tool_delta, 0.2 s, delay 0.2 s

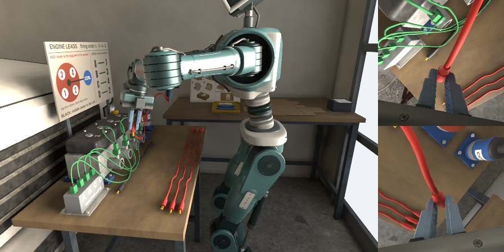R -125 289 1411, -19 97 17, -67 -25 70, 14. L -211 282 867, -21 97 -7, 86 22 45, 14. Base. Camera 512, -1 31 95, 100 2 0

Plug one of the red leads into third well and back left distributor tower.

R555532479500525526486 L600492472500526479486
